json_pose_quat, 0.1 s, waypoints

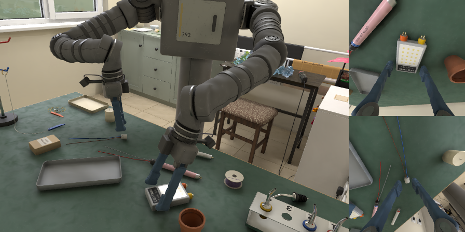R 434 -227 61, -3 12 -99, -97 -25 0, 30. L 701 -50 29, 16 -31 -94, 89 46 0, 80. Camera 1206 18 491, -90 -7 -44, -12 99 7
{"right": {"position": [0.434, -0.227, 0.061], "rotation": [0.039, -0.790, 0.609, 0.050], "gripper": 0.030}, "left": {"position": [0.701, -0.050, 0.029], "rotation": [0.148, 0.510, 0.842, -0.091], "gripper": 0.080}}

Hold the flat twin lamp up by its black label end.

{"right": {"position": [0.433, -0.226, 0.060]}, "left": {"position": [0.701, -0.054, 0.021], "rotation": [0.149, 0.510, 0.842, -0.090]}}
